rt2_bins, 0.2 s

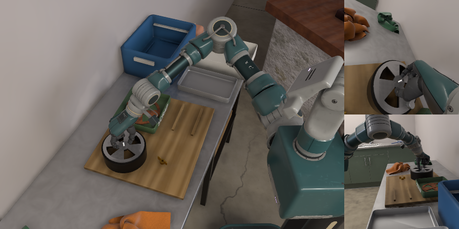R 570 -218 81, 1 1 -100, 90 43 1, 19, tips 15 25 124, 15 73 125, 6 45 63, -11 43 56, -22 42 51. Camera 410 461 976, -1 -67 -74, -100 2 0

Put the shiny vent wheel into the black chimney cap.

0 128 128 128 128 128 128 210 127 114 131 126 142 131 128 128 128 128 128 128 128 128 128
